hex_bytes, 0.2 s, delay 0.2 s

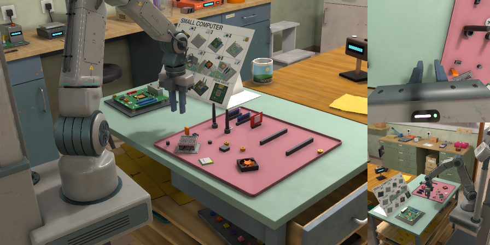R -50 556 1345, 0 100 0, 80 0 -60, 25. Base. Camera 626, -2 41 91, 100 6 0

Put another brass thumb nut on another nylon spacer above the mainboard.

705A7281E8067FC5F6C5C800800800
